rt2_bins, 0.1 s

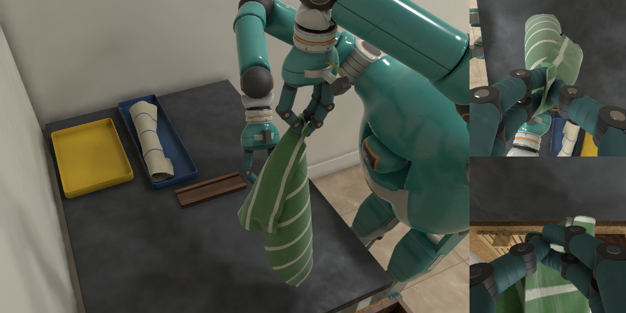R 485 -19 213, 16 52 -84, -99 9 -13, 0, tips 0 -7 145, 12 4 147, -12 0 145. L 495 111 489, 0 0 -100, 100 0 0, 0, tips 0 7 146, 12 -4 147, -12 -4 148. Base. Camera 833 576 932, -31 -67 -67, -91 42 0

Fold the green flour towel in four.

0 128 128 128 128 128 128 255 128 128 128 128 128 128 128 128 128 128 128 128 128 128 128 255 128 128 128 128 128 128 128 128 128 128 128 128
